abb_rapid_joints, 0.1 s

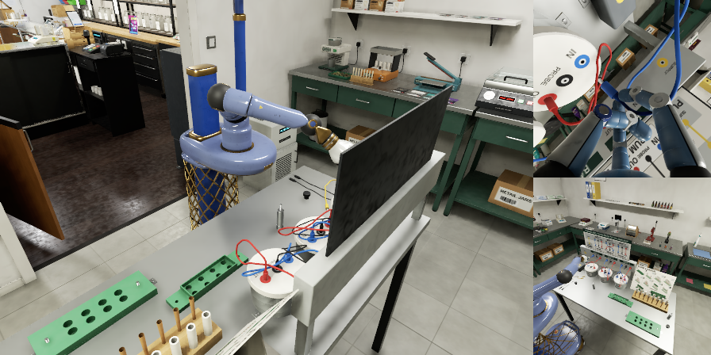R joints -120 -61 -101 103 -92 23 32, 704 -2 220, 75 31 -58, 51 27 81, 14, tips 0 28 100, 8 -2 142, -8 -1 142. Torso joints 580. Base. Camera 1104 -984 794, -56 65 -51, 75 66 2
MoveAbsJ [-120.1,-61.0,-101.1,102.6,-91.7,23.1,31.6], vmax, fine, tool0;
g_MoveTo 14.0;
Set_thumb [0.0,28.2,100.4];
Set_index [8.5,-1.8,141.5];
Set_middle [-8.0,-1.3,141.6];
Set_torso [580.3];
Set_base [0.0,0.0,0.0];

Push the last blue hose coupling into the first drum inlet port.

MoveAbsJ [-121.0,-63.0,-104.4,103.7,-106.4,20.6,42.2], vmax, fine, tool0;
g_MoveTo 10.7;
Set_thumb [0.0,28.3,100.3];
Set_index [-4.7,-3.7,134.3];
Set_middle [5.4,-3.0,134.3];
Set_torso [579.3];
